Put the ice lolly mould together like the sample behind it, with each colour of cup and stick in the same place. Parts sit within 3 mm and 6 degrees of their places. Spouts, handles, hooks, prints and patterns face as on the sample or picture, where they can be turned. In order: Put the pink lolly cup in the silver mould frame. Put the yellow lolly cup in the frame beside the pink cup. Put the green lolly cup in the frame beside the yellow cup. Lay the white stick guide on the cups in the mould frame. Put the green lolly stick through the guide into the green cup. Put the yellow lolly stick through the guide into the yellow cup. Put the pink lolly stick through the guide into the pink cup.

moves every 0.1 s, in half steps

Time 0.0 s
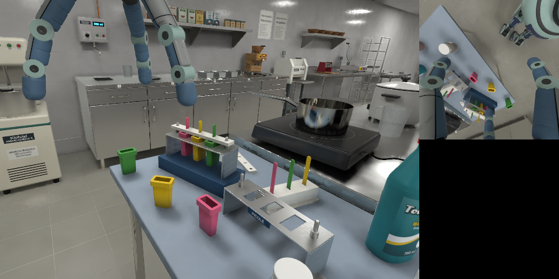C521 R482510319499600500413499550142t500418647i571541647m429541647e403434284

Rt500501500i499500500m501500500
R502492502t500512500i490494500m510494500
R503482505
R512488516500504500500t500510499i491495499m509495499
R525508535500510500500t500507499i491495499m509495499
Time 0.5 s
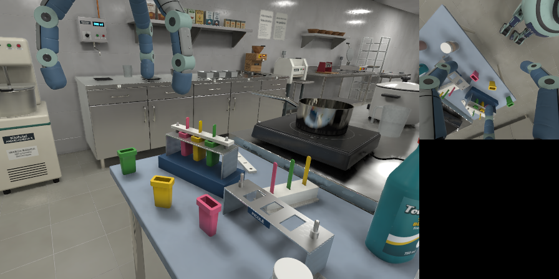C521 R483508322500600500415499552121t500431647i559534647m441534647e404434284

R540534553500514500500t500506500i490495500m510495500
R550556567500518500500t500505500i490494500m510494500
R556572576500520500500t500506500i489494500m511494500
R554578578502520498500t500507500i490494500m510494500
R552584576502520498500t500508500i490494500m510494500
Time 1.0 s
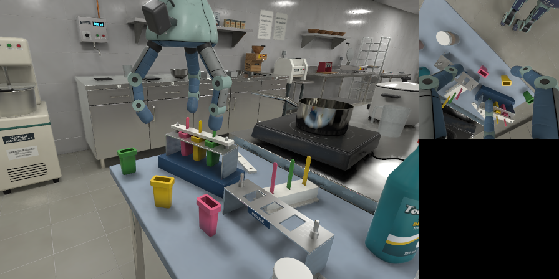C521 R497525341499600500425500566090t500442646i543525647m457525647e423439295

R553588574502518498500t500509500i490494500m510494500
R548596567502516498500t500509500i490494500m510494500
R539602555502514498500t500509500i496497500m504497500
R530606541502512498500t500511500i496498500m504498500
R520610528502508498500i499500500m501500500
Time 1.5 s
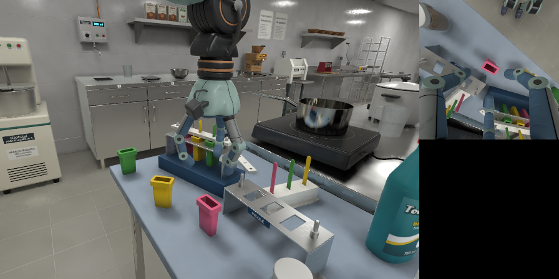C521 R507552356499600500434500575064t500457647i534519647m466519647e441451309

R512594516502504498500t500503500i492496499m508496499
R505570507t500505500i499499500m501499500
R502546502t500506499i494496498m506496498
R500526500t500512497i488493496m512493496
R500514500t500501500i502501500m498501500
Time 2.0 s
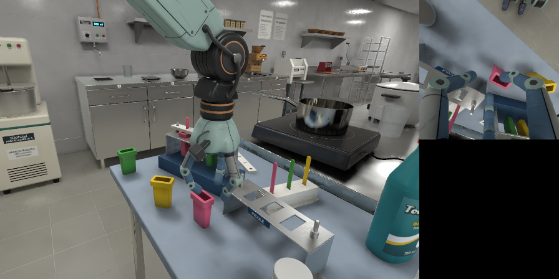C521 R508567357500600501435499576042t500468645i524514644m476514644e448457314

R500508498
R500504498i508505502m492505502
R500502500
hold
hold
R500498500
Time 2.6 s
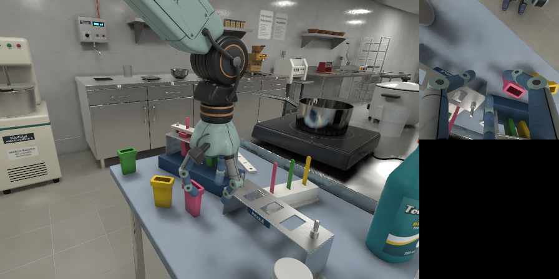C521 R508568357500600501435499576057t500464646i532518646m468518646e448457314

R498486500
R495472505
R486466524
R473470542498502500500
R462490559
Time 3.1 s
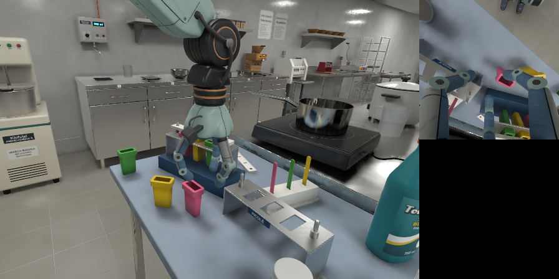C521 R504561364500600500436500576057t500464646i532519646m468518646e445455315

R459508564500502502500
R470522548
R486528524
R495524507
R498518502
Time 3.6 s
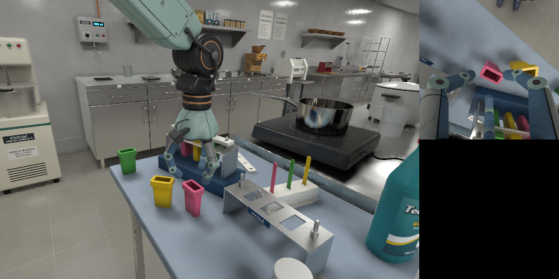C521 R498567372499600500436500577057t500464646i532519646m468519646e444458320

R500510500
R500506500
hold
hold
hold
R500510500
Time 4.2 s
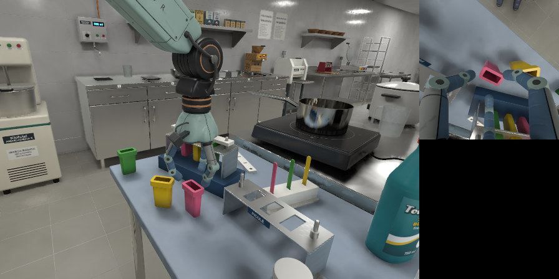C521 R498568372499600500436499577057t500464646i532519646m468519646e444459321

R498522500
R498530500
R500532500
R500526500
R500516500
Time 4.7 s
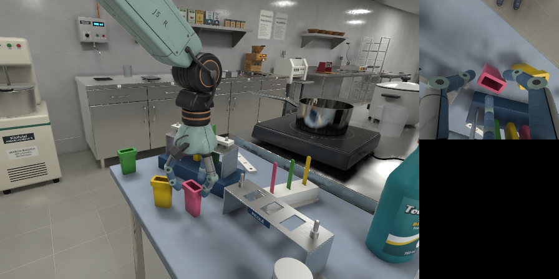C521 R498575372499600500436499577057t500464646i532519646m468519646e446461323

R498508500
hold
R500500500
Rt500504500i497498500m503498500
hold
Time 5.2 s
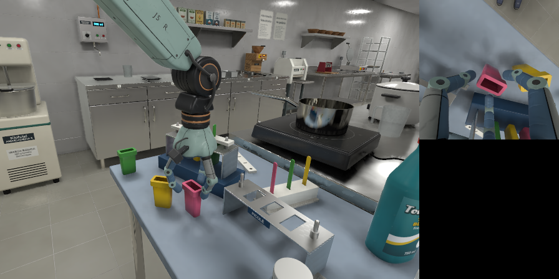C521 R498576372499600500436499577054t500466646i530518646m470518646e446462323

Rt500504500i497498500m504498500
Rt500504500i497498500m503498500
Rt500504500i497498500m503498500
Rt500504500i497498500m503498500
Rt500504500i497498500m503498500
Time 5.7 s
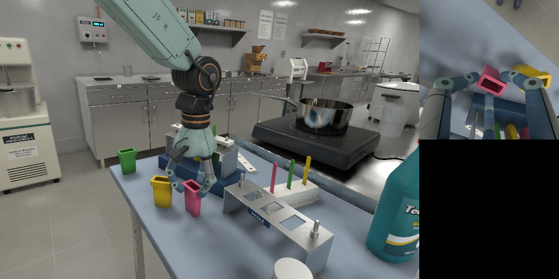C521 R498576372499600500436499577042t500472646i526515646m474515646e446462323

Rt500504500i497498500m503498500
Rt500504500i497498500m503498500
Rt500504500i497498500m503498500
Rt500504500i497498500m499501500
Rt500501500i499500500m501500500
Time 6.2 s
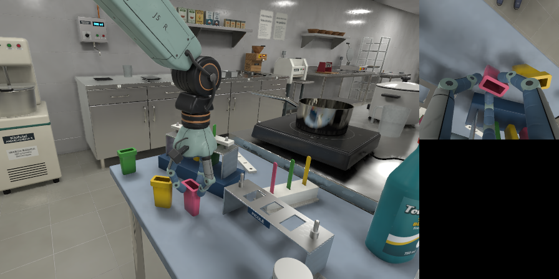C521 R498576372499600500436499577035t500477647i523513646m476514646e446462323

Rt500503499i495498498m506497498
Rt500505497i492495496m511494496
Rt500507497i490494496m512493495
Ri490495496m510494496
hold
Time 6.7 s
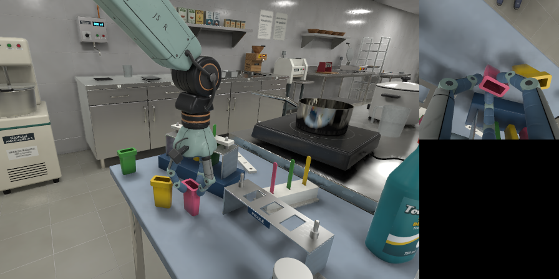C521 R498576372499600500436499577031t500478646i522512646m478512646e446462323

Ri490497497
hold
R500498500
R500484500
R502466498
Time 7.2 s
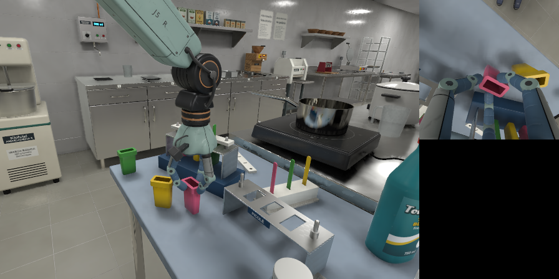C521 R498573372499600500436499577031t500478646i521512646m478512646e446461322

R507438495500508500500
R516416488500518500500
R534406477500534500500
R552406468500552500500
R565422460500566500500
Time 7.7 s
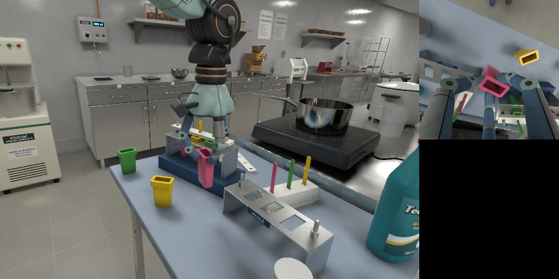C521 R507551367500600501463499593031t500478646i521512646m478512646e443455316

R570442455500572500500
R573458453500576500500
R573470453500576500500
R575478454500574500500
R575484454500574500500i490496496m511496496
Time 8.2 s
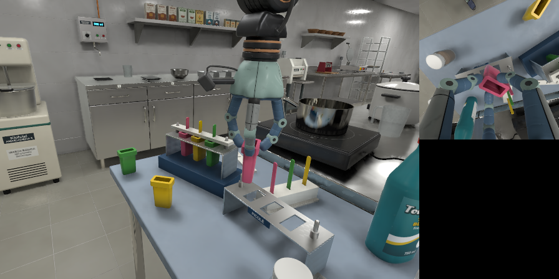C521 R527541354499600501532499595031t500478646i521512646m478512646e452458311

R575496454500576500500
R572508455500574498500
R563524460500564498500
R550538468500552500500
R532544479500532500500
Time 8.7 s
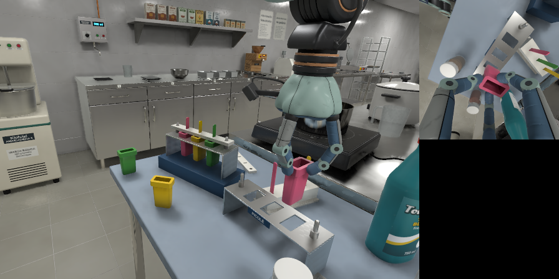C521 R543547344499600501579500561031t500479646i521512646m478513646e464467308

R516542490500516498500
R504530499
R500518500
R500510500
R500506500
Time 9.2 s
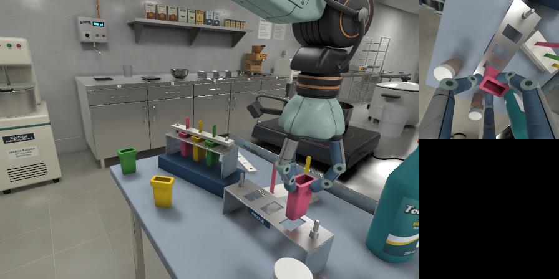C521 R545553343500600501582499558031t500479646i521512646m478513646e466470308

hold
Rt500505498i489497496
hold
hold
R498518500498500500500
R496538499498498500500
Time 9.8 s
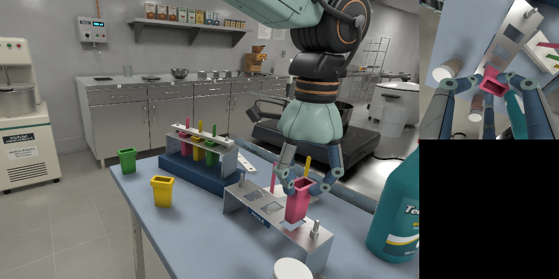C521 R544556343500600500582499558031t500479646i521512646m478513646e466470309

R496558499
R498570500
R500564500
R500548500
R500530500
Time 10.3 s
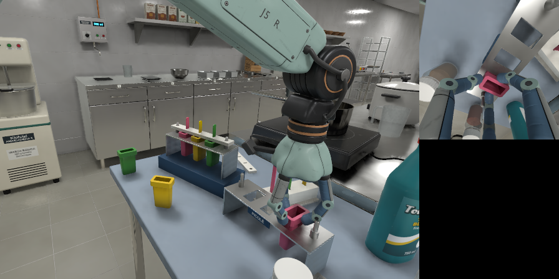C521 R544571343500600500581500559031t500479646i521512646m478513646e469474310

R500518500
R500506500
hold
R500500500
hold
Rt500503499i492498497m509496497
Rt500501500i497499499m503499499
R500498500t500499500i501501500m499501500
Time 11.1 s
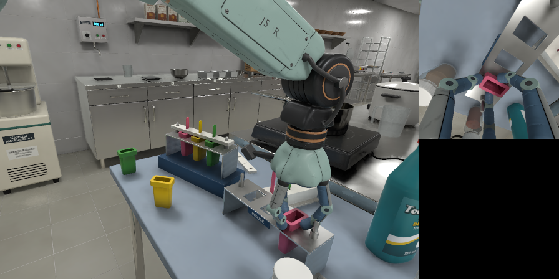C521 R544572343501600500581499559032t500478646i522513646m478513646e469475311

R500496500t500497500i503502500m497502500
R500494500t500499500i500501500m500500499
R500482500t500498500i501501500m499501500
R498468502500502500500t500490500i507504500m493504500
R485456508500506500500t500488500i508504500
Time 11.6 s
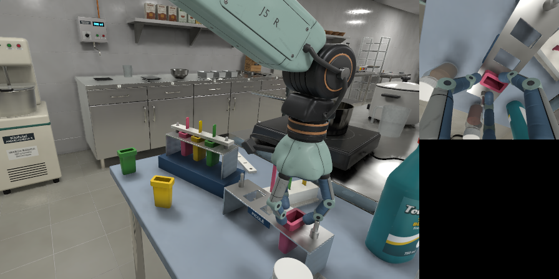C521 R544568343501600500581499558041t500473646i525515646m475515646e468474310

R465450518500510500500m494504500
R438452534500520500500t500495500
R415464547500528500500t500498501
R404476553500532502500
R400486554502534502500m499500500
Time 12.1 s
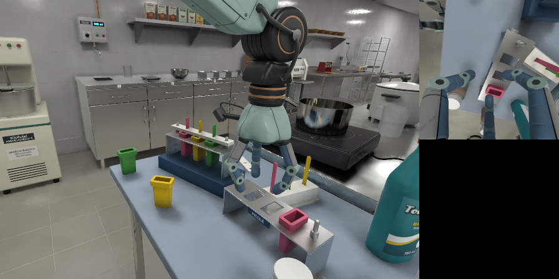C521 R526558353501600500591499540057t500463647i531518646m469519646e455461312

R399492556502534502500
R399496558502534502500
R401500557500534502500
R397502556500536502500
R402508555502534502500
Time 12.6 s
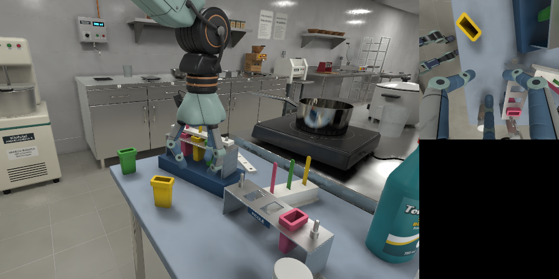C521 R498557368500600500600500509057t500463647i531518646m468518646e440453315

R404514553502534502500
R411524550502532502500
R426532542502526500500
R455534527502516500500
R476534512500508502500
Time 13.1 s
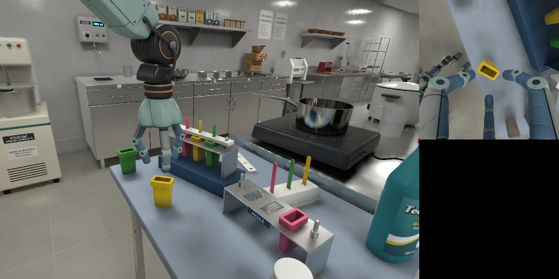C521 R477564379500600501599500484057t500463647i531518646m468518646e433452320

R491526503
R500516502
R500510500
R500506500
hold
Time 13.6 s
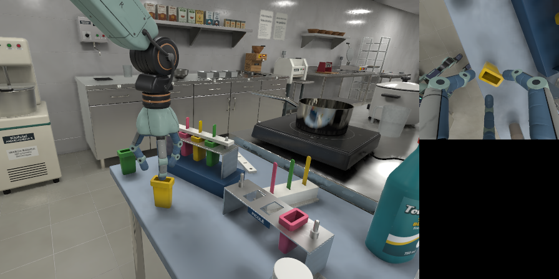C521 R476568380499600500598501483057t500463647i531518646m468518646e434454322

hold
hold
R500510498
R500522498
R500528498
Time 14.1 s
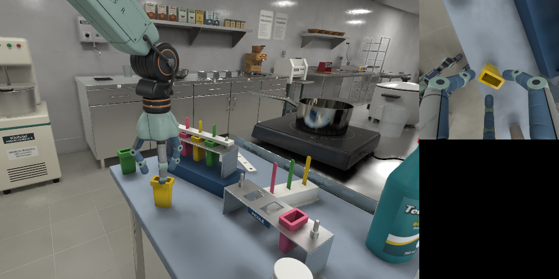C521 R476571379499600500598501483057t500463647i531518646m468518646e435455323

R500530500
R500524500
R500516500
hold
hold
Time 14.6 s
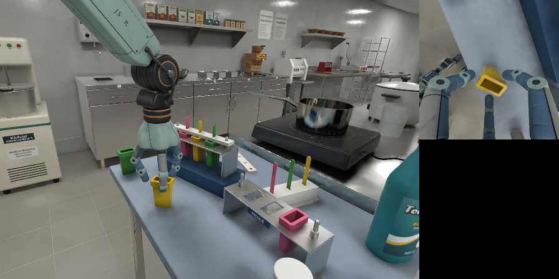C521 R476576379499600500598501483057t500463647i531518646m468518646e436457325

Rt500506500i496498501m503498501
hold
Rt500506499i496498500m504498500
Rt500506500i495497500m505497500
Rt500505500i495497500m505497500
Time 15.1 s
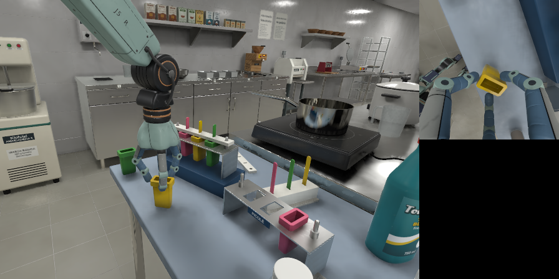C521 R476576379499600500598501483043t500472647i526515647m473516647e436457325

Rt500505500i495497500m505497500
Rt500505500i495497500m505497500
Rt500505500i495497500m505497500
Rt500501499i499499499m501499499
Rt500503498i495497497m505497497
